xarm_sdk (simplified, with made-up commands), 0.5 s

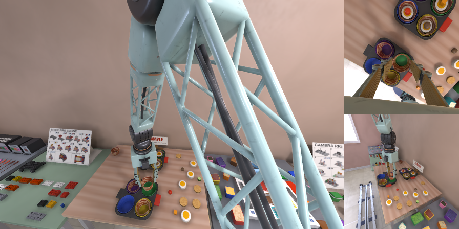R 488 416 962, 1 1 -100, 43 -90 -1, 70. Base. Camera 71 221 1597, 89 11 -44, 12 -99 0
arm.set_servo_cartesian([488.4, 415.7, 962.0, -179.5, -0.7, 25.2])
arm.set_gripper_position(340)
base.move(0.0, 0.0, 0.0)

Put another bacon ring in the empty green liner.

arm.set_servo_cartesian([480.7, 407.3, 960.8, -179.9, 0.2, 25.2])
arm.set_gripper_position(336)
